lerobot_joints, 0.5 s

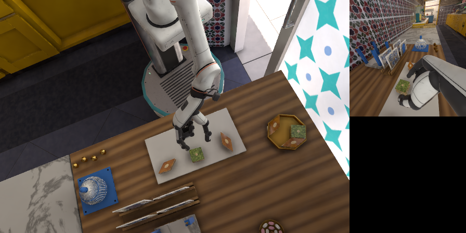R joints 9 32 126 86 -48 40, 616 -231 95, 63 -14 -76, -23 -97 -1, 43, tips 22 22 176, 22 111 178, 9 62 105, -14 57 94, -30 55 84. Torso joints 575. Base. Camera 831 -281 1011, -37 4 -93, 55 81 -18
{"j1.pos": 8.6, "j2.pos": 31.6, "j3.pos": 125.8, "j4.pos": 85.7, "j5.pos": -48.5, "j6.pos": 40.1, "grip.pos": 31, "thumb_x.pos": 21.6, "thumb_y.pos": 22.1, "thumb_z.pos": 176.3, "index_x.pos": 21.6, "index_y.pos": 110.6, "index_z.pos": 178.1, "middle_x.pos": 8.9, "middle_y.pos": 61.9, "middle_z.pos": 105.4, "ring_x.pos": -13.7, "ring_y.pos": 57.5, "ring_z.pos": 94.1, "little_x.pos": -30.2, "little_y.pos": 55.2, "little_z.pos": 84.4, "t1.pos": 575.4, "forward.pos": 0.0, "left.pos": 0.0, "turn_left.pos": 0.0}

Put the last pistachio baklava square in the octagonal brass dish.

{"j1.pos": 8.7, "j2.pos": 35.5, "j3.pos": 121.7, "j4.pos": 93.0, "j5.pos": -51.6, "j6.pos": 39.4, "grip.pos": 32, "thumb_x.pos": 21.5, "thumb_y.pos": 21.9, "thumb_z.pos": 176.3, "index_x.pos": 21.5, "index_y.pos": 110.4, "index_z.pos": 178.1, "middle_x.pos": 8.8, "middle_y.pos": 61.4, "middle_z.pos": 105.0, "ring_x.pos": -13.8, "ring_y.pos": 57.5, "ring_z.pos": 94.3, "little_x.pos": -29.9, "little_y.pos": 55.6, "little_z.pos": 84.2, "t1.pos": 575.4, "forward.pos": 0.0, "left.pos": -0.1, "turn_left.pos": 0.0}
